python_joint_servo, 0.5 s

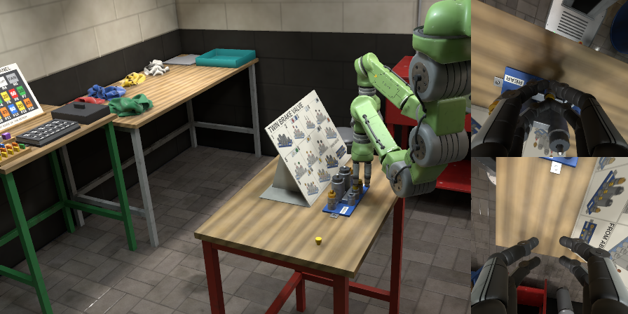R joints 26 -19 63 72 111 158 71, 419 -362 128, 0 0 -100, 97 25 0, 32, tips 18 -24 146, 18 24 146, -18 24 147, -18 -24 146. L joints -47 -1 26 90 116 151 93, 350 -89 69, 2 0 -100, -33 94 -1, 0, tips 18 6 146, 18 -8 146, -18 -4 144, -18 8 144. Torso joints 805. Base. Camera -116 1402 882, 49 -77 -41, -86 -50 -9
right.servo_j([0.450, -0.333, 1.102, 1.263, 1.940, 2.758, 1.233])
right.gripper.move(0.032)
right.move_thumb(0.018, -0.024, 0.146)
right.move_index(0.018, 0.024, 0.146)
right.move_middle(-0.018, 0.024, 0.147)
right.move_ring(-0.018, -0.024, 0.146)
left.servo_j([-0.820, -0.022, 0.447, 1.579, 2.027, 2.643, 1.619])
left.gripper.move(0.000)
left.move_thumb(0.018, 0.006, 0.146)
left.move_index(0.018, -0.008, 0.146)
left.move_middle(-0.018, -0.004, 0.144)
left.move_ring(-0.018, 0.008, 0.144)
torso.move(0.805)
base.move(0.000, 0.000, 0.000)

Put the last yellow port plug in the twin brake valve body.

right.servo_j([0.450, -0.339, 1.108, 1.264, 1.937, 2.761, 1.231])
left.servo_j([-0.771, -0.336, 1.121, 1.286, 1.824, 2.884, 1.358])
left.gripper.move(0.027)
left.move_thumb(0.018, 0.022, 0.146)
left.move_index(0.018, -0.022, 0.146)
left.move_middle(-0.018, -0.023, 0.146)
left.move_ring(-0.018, 0.023, 0.146)
